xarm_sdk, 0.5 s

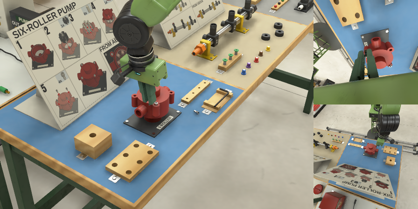R 738 127 105, -7 -14 -99, 100 0 -7, 9. Camera 178 902 795, 46 -66 -59, -82 -58 1
arm.set_servo_cartesian([738.1, 126.8, 104.8, -175.9, 8.2, 90.7])
arm.set_gripper_position(70)

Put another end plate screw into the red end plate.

arm.set_servo_cartesian([804.6, 107.0, 105.8, -179.4, 36.8, 82.5])
arm.set_gripper_position(42)
